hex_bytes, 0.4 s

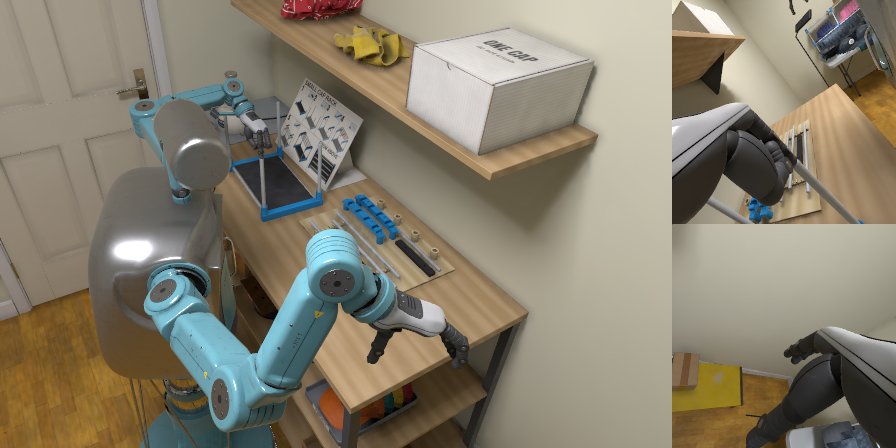R 135 610 471, 9 100 0, 100 -9 -2, 96, tips 15 -12 123, 21 106 124, 4 106 125. L -205 862 1434, 18 94 -29, -70 33 64, 0, tips 21 -44 80, 17 -48 125, 6 -44 75. Base. Camera 1122, 2 62 78, 100 -4 0

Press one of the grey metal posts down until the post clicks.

8008008008008008000008008008008008008008008008007EF843897800800800FFF800800800800800800800800800800800800
